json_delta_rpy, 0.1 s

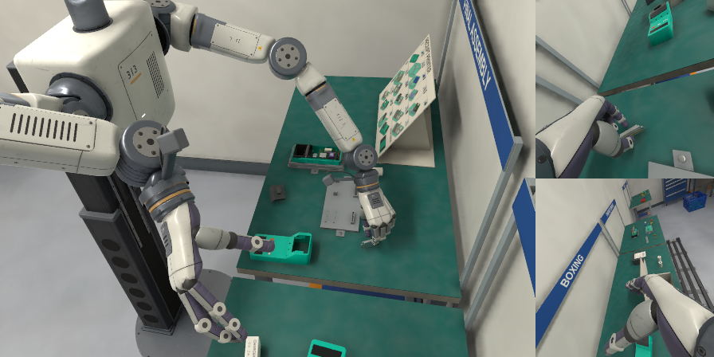R 490 -461 503, 83 4 -56, -11 -97 -23, 96, tips 15 -12 123, 21 106 124, 4 106 125, -13 107 122, -28 104 102. L 645 29 34, 3 -6 -100, -51 85 -7, 8, tips 15 -31 124, 15 -63 125, 6 -44 74, -10 -40 66, -22 -39 60. Camera 618 -739 961, -23 70 -68, 97 22 -9

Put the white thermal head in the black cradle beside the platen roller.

{"left": {"position": {"x": -0.1, "y": -0.6, "z": -1.2}, "grip": 0.01, "index": {"index_x": 1.0, "index_y": 0.6, "index_z": 0.1}}}
